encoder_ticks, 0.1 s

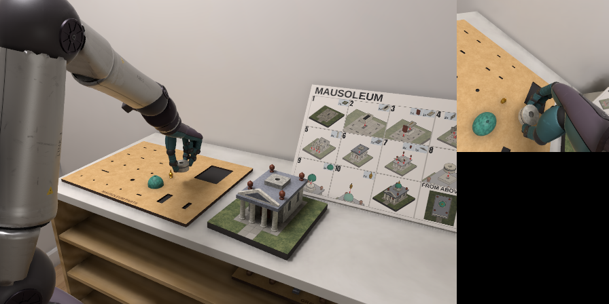R joints 15 17 30 103 -35 29 39, 568 85 77, 0 0 -100, 100 -3 0, 33, tips 15 22 124, 24 71 126, 6 70 125, -10 42 56, -22 41 51. Torso joints 521. Base. Camera -121 -458 486, 79 46 -40, 50 -86 0
2220,2245,2392,3225,1646,2376,2493,33,15,22,124,24,71,126,6,70,125,-10,42,56,-22,41,51,521,0,0,2048

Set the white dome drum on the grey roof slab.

2391,2257,2459,3212,1730,2360,2320,18,16,32,122,23,65,125,6,66,124,-10,43,56,-22,42,51,520,0,0,2048
